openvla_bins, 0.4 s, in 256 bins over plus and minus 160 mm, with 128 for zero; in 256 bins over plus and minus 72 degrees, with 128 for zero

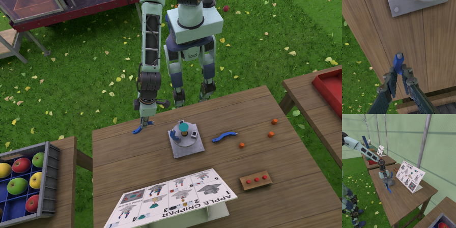R -128 42 869, -20 57 80, 23 82 -52, 13. Base. Camera 1725, -12 -49 -86

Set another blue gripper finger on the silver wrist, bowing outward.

157 113 104 134 151 113 0 128 128 128
